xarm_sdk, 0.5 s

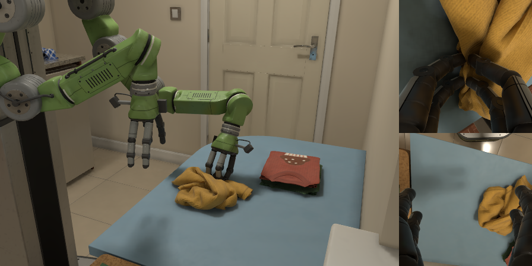R 360 -147 199, 0 0 -100, 0 100 0, 126, tips 18 -74 147, 18 74 147, -18 74 147, -18 -74 147. L 512 52 21, -21 -41 -89, -40 -79 46, 0, tips 18 9 148, 18 -7 148, -18 -8 148, -18 7 148. Base. Camera 639 -957 574, -17 92 -36, 98 18 0
right.set_servo_cartesian([359.7, -146.6, 199.4, 180.0, -0.1, 180.0])
right.set_gripper_position(850)
right.move_thumb(18.4, -73.8, 146.7)
right.move_index(18.4, 73.6, 146.7)
right.move_middle(-18.4, 73.6, 146.7)
right.move_ring(-18.4, -73.6, 146.7)
left.set_servo_cartesian([511.6, 51.7, 21.0, 152.9, 0.1, -26.9])
left.set_gripper_position(0)
left.move_thumb(18.5, 8.9, 147.7)
left.move_index(18.4, -6.6, 148.0)
left.move_middle(-18.4, -7.6, 148.4)
left.move_ring(-18.4, 7.4, 148.4)
base.move(0.0, 0.0, 0.0)

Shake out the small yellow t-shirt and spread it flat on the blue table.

right.set_servo_cartesian([359.9, -146.5, 199.4, 180.0, 0.0, 180.0])
left.set_servo_cartesian([509.2, 53.3, 43.0, 153.0, 0.0, -25.3])
left.set_gripper_position(1)
left.move_thumb(18.5, -20.6, 129.9)
left.move_index(18.4, 33.4, 119.1)
left.move_middle(-18.4, 33.4, 118.6)
left.move_ring(-18.4, -35.1, 118.6)
